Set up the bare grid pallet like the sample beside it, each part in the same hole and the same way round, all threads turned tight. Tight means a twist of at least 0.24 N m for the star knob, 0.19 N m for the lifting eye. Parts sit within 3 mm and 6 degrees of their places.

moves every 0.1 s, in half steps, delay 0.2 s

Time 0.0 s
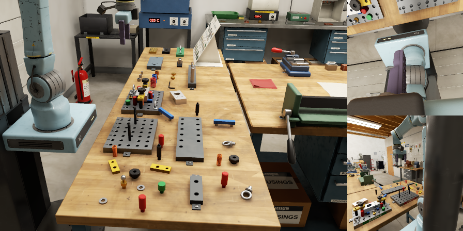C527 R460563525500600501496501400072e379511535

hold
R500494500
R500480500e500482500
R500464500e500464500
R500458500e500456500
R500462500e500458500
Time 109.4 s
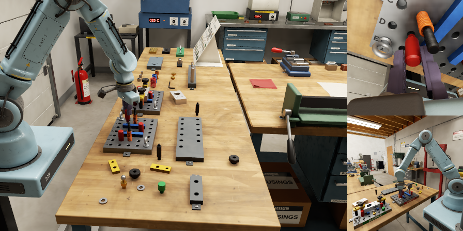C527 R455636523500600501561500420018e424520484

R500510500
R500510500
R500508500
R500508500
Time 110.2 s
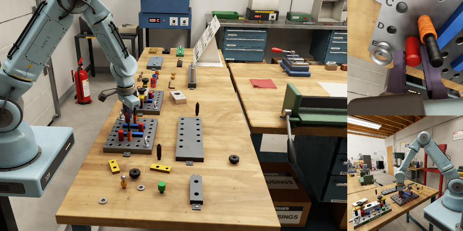C527 R455640523499600502561502420018e427522485

R500510500
R500508500
R500500500
hold
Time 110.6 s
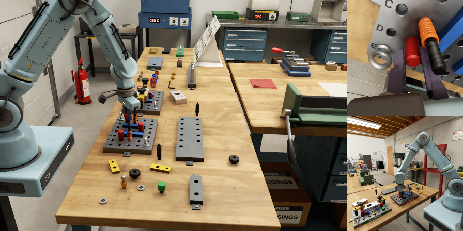C527 R455641523499600502560502420018e428523486

hold
hold
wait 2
R500500500500500500510
R501500501500500500507
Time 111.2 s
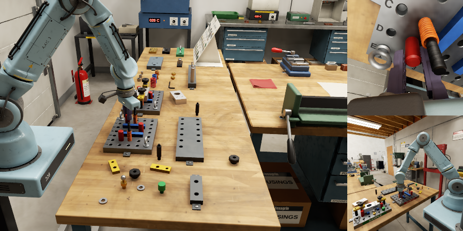C527 R455641523499600502560502420018e428523485

hold
R500500500
hold
R500498500
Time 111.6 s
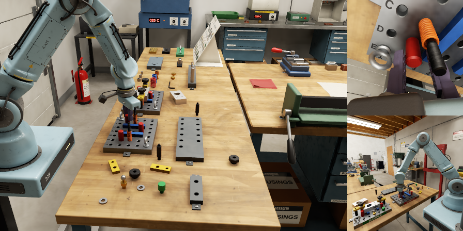C527 R455641523499600502561502420025e428523485

R499492501
R499472501
R501452499
R511432485
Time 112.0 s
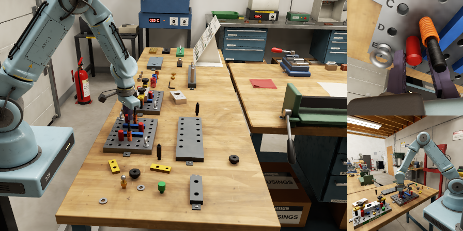C527 R455640523499600502561502420025e427522485

R522428468
R538446442
R550470421
R557488413
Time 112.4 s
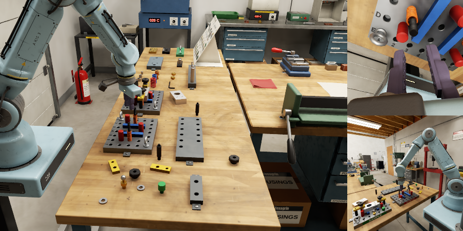C527 R458626518499600502561502420025e421516478

R558494409499498499500
R558500409
R556506410
R558510412
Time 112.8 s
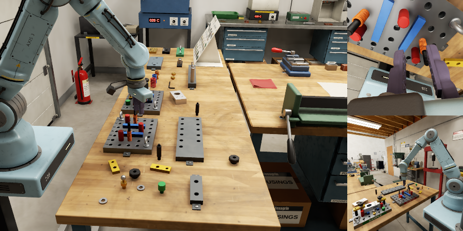C527 R470623500500600502561502421025e421515467

R558514412
R555522415
R550530421
R536540441499500499500
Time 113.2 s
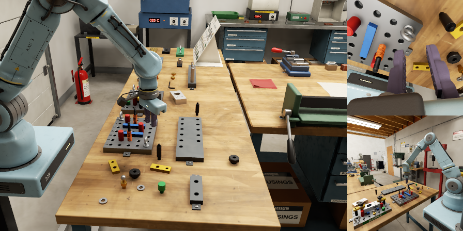C527 R482626480500600502561502421025e427518458

R522540468
R508526488
hold
hold
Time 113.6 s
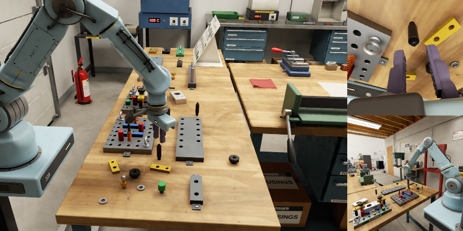C527 R489634469500600501561501421025e435524452

hold
R500510500
R499520501
R500534503
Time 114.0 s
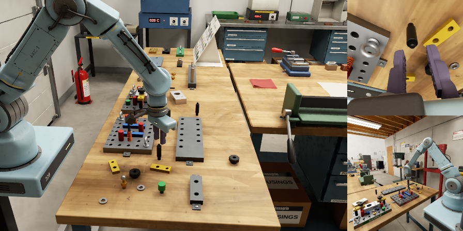C527 R489634469500600501561501421025e435524452

R501542501
R501542499
R500532497
R499516499
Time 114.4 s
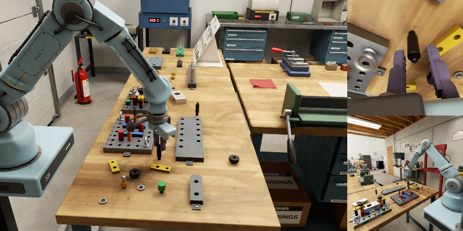C527 R489642470500600501561501421025e439527452

hold
hold
R500500500500500500486
hold
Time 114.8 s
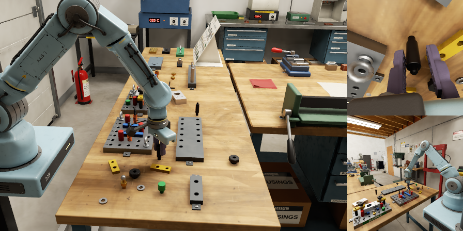C527 R489645469500600501561501421025e442529453

hold
hold
R500496500
R500478500500500500495
R499456501
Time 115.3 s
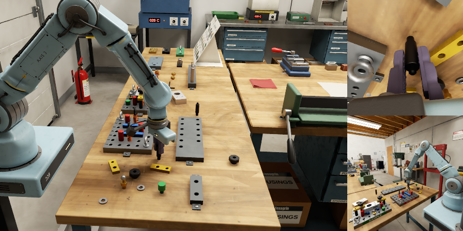C527 R489645469500600501561501421015e442529453

R486434506500496500500
R471424514500492500500
R447438524500490500500
R425462534500488500500
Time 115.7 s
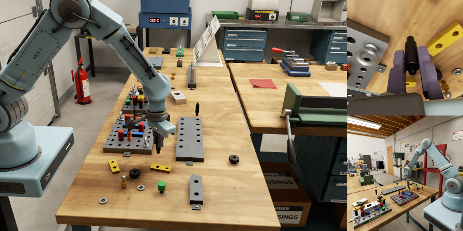C527 R488636470500600501562501422015e436525452

R415490538500488500500
R415508538500490500500
R429528532499490501500
R443542526499490501500
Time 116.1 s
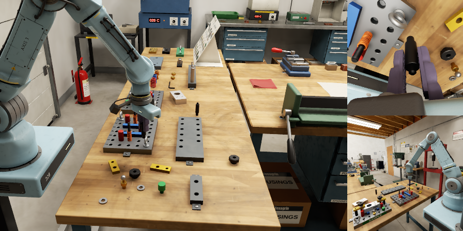C527 R474627476501600501569500427015e423515455

R467544515501492501500
R486534506
R497518500500498500500
hold
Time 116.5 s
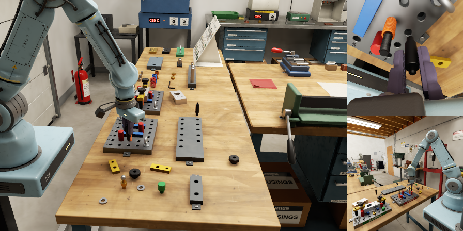C527 R461636482500600501573501432015e424516460

hold
hold
R500502500
R500506500
R500510500
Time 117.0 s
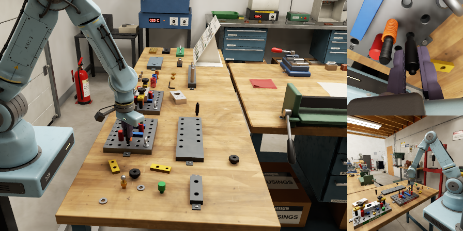C527 R461637482500600501574500433015e425516460

R500512500
R500510500
R500510500
R500510500
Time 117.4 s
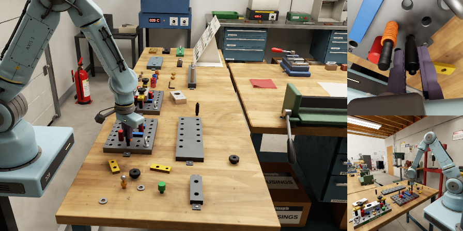C527 R461639482500600501574500433015e426517461

R500512500
R500512500
R500510500
R500506500
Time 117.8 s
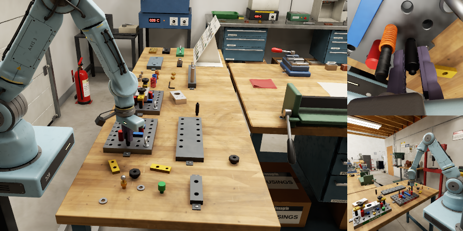C527 R461642482500600501574500433015e428519462

R500504500
hold
hold
R500500500
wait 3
R500500500500500500510
hold
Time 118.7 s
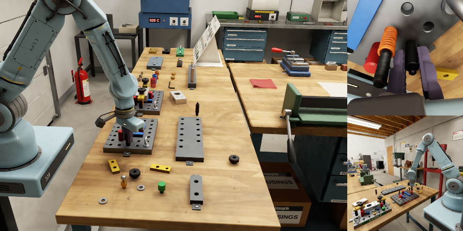C527 R461643482500600501574500433015e429519462

hold
hold
hold
R499496501
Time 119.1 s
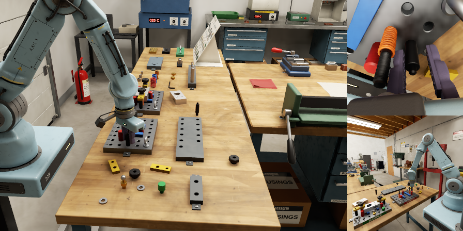C527 R461643482500600501574500433025e429519462

R499486501
R500468500
R501444501
R503418503
R513414515501500499500
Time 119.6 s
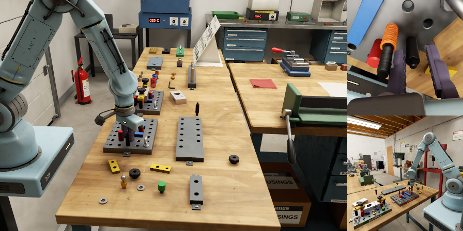C527 R461639482500600500574500433025e426517461

R540436543
R562462569501500499500
R572482581501500499500
R572492581503500497500
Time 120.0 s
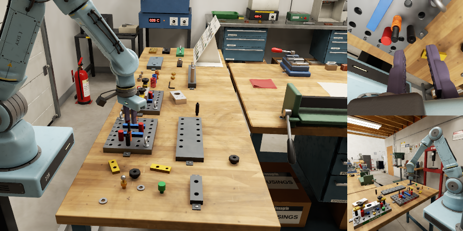C527 R465623486501600501574500432025e416512460

R573498580
R573502580
R574502582501500499500
R572506581
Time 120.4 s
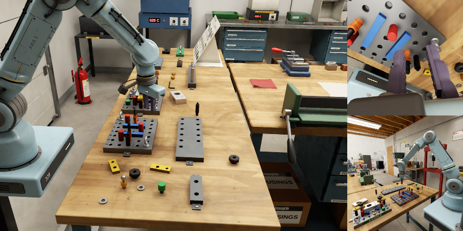C527 R482620506502600503574500433025e430520469

R573508580503500497500
R573512580
R573512580
R572516581501498499500
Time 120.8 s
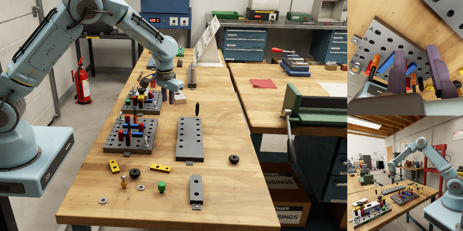C527 R498622523503600504574500433025e442532479

R571518580503500497500
R569520576503500497500
R562524566503500497500
R556526560
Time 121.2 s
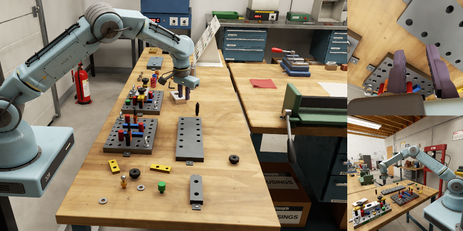C527 R512624539504600505574500433025e450545489

R547530549503500497500
R537538543503500497500
R523530525
R510514510
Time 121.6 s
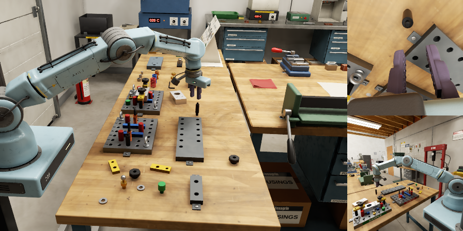C527 R524630552505600506574501433025e456566501

hold
R500498500
hold
hold
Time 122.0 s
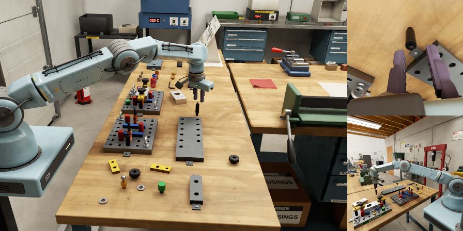C527 R527634555506600507574500433025e458574504

R500508503503500500500
R499520504
R499534501
R500540500
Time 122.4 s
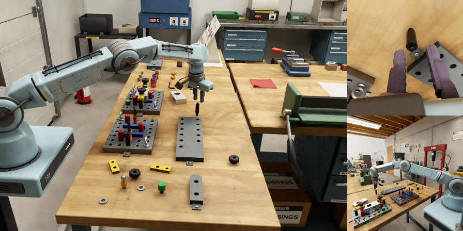C527 R526636555506600508574501433025e458574504

R500538500
R500530500
R500516500
hold
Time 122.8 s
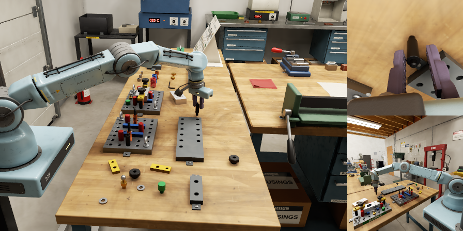C527 R526644555506600508574501433025e459577504

hold
R500500500500500500486
hold
hold
hold
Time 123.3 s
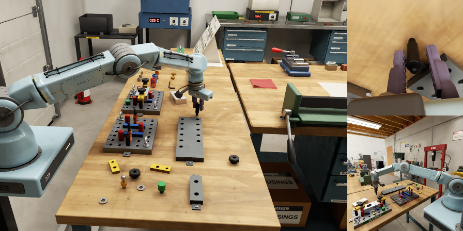C527 R526644555506600508574501433024e459577504

R500496500
R491478497500500500495
R480458492
R461454483
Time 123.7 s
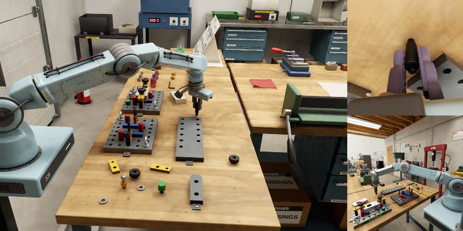C527 R526644555506600508574501433015e459577504

R445462476
R433468473
R420472469
R410476462e459406456
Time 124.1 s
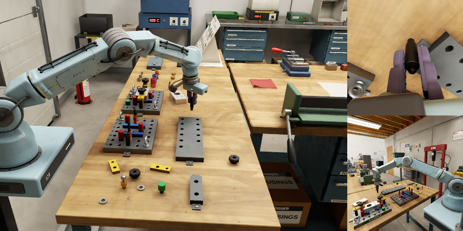C527 R519636552506599508574501433015e455561499

R405480461
R401484459
R400488461
R398492460
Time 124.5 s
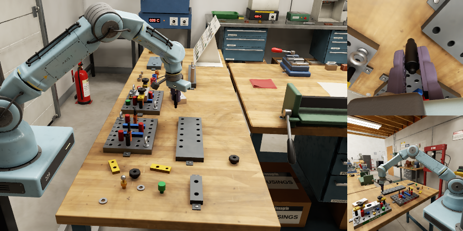C527 R500631545506599508574501433015e446541490

R400500461
R402506461
R411518463
R427528470
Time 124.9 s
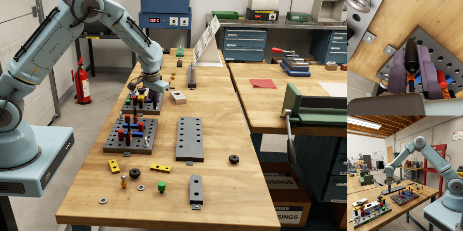C527 R478629536506599508574501433015e434527484

R458534483
R486532495
R497522500
R500506500500502500500
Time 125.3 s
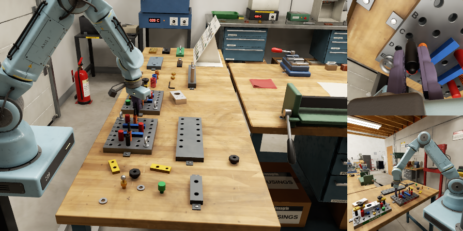C527 R463634530506600508574501433015e428522484

hold
hold
hold
R499504501
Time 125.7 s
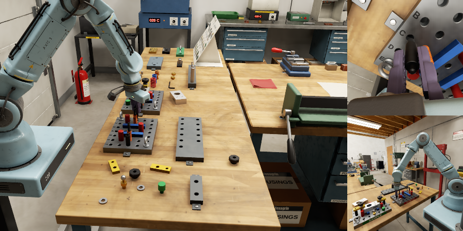C527 R463637530506600508574501432015e429523485

R499508501
R500512500
R500510500
R500510500
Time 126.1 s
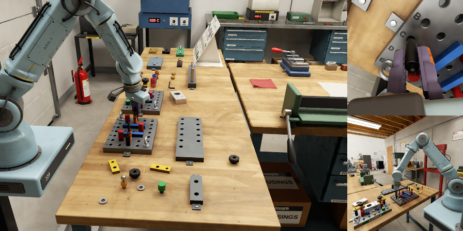C527 R463638530506600508574501432015e429523486

R500510500
R500512500
R500512500
R500510500
